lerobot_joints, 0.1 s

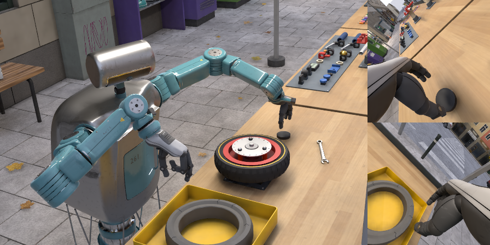R joints 123 64 -72 126 87 -98 61, 447 -259 271, 0 0 -100, 100 -1 0, 32, tips 16 15 124, 15 79 126, 6 44 74. L joints 123 68 -120 92 63 -93 112, 509 543 70, 1 0 -100, -3 -100 0, 73, tips 15 -3 125, 21 -91 126, 4 -91 125. Torso joints 219. Base. Camera 1066 -1297 1020, -44 78 -44, 89 45 -8
{"right_j1.pos": 123.4, "right_j2.pos": 64.2, "right_j3.pos": -71.6, "right_j4.pos": 126.1, "right_j5.pos": 86.9, "right_j6.pos": -97.7, "right_j7.pos": 61.1, "right_grip.pos": 33, "right_thumb_x.pos": 15.7, "right_thumb_y.pos": 14.7, "right_thumb_z.pos": 124.5, "right_index_x.pos": 15.3, "right_index_y.pos": 78.9, "right_index_z.pos": 125.7, "right_middle_x.pos": 6.1, "right_middle_y.pos": 43.6, "right_middle_z.pos": 74.2, "left_j1.pos": 123.3, "left_j2.pos": 68.4, "left_j3.pos": -120.2, "left_j4.pos": 92.4, "left_j5.pos": 62.7, "left_j6.pos": -92.8, "left_j7.pos": 112.1, "left_grip.pos": 76, "left_thumb_x.pos": 15.0, "left_thumb_y.pos": -3.2, "left_thumb_z.pos": 124.7, "left_index_x.pos": 21.2, "left_index_y.pos": -90.9, "left_index_z.pos": 125.6, "left_middle_x.pos": 4.3, "left_middle_y.pos": -91.0, "left_middle_z.pos": 125.2, "t1.pos": 219.3, "forward.pos": 0.0, "left.pos": 0.0, "turn_left.pos": 0.0}

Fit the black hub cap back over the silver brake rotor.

{"right_j1.pos": 123.4, "right_j2.pos": 64.2, "right_j3.pos": -71.6, "right_j4.pos": 126.2, "right_j5.pos": 86.9, "right_j6.pos": -97.6, "right_j7.pos": 61.1, "right_grip.pos": 33, "right_thumb_x.pos": 15.8, "right_thumb_y.pos": 14.9, "right_thumb_z.pos": 124.0, "right_index_x.pos": 15.3, "right_index_y.pos": 78.9, "right_index_z.pos": 125.7, "right_middle_x.pos": 6.1, "right_middle_y.pos": 43.6, "right_middle_z.pos": 73.6, "left_j1.pos": 122.0, "left_j2.pos": 68.1, "left_j3.pos": -120.1, "left_j4.pos": 91.9, "left_j5.pos": 63.3, "left_j6.pos": -92.8, "left_j7.pos": 113.9, "left_grip.pos": 76, "left_thumb_x.pos": 14.6, "left_thumb_y.pos": -2.7, "left_thumb_z.pos": 124.6, "left_index_x.pos": 21.2, "left_index_y.pos": -91.5, "left_index_z.pos": 125.5, "left_middle_x.pos": 4.2, "left_middle_y.pos": -91.4, "left_middle_z.pos": 125.3, "t1.pos": 219.3, "forward.pos": 0.0, "left.pos": 0.0, "turn_left.pos": 0.0}
